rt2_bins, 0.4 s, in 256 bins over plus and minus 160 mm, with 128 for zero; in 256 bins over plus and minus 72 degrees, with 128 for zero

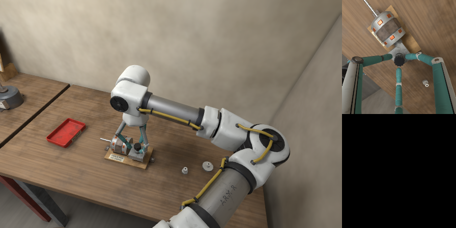R 485 -63 104, 0 0 -100, 37 -93 0, 39, tips 0 -26 199, 22 13 200, -23 13 199. Base. Camera 69 -238 703, 72 11 -68, 23 -97 9

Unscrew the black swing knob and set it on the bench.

0 128 129 128 128 128 128 206 128 132 127 124 126 128 132 126 128 128 128 128
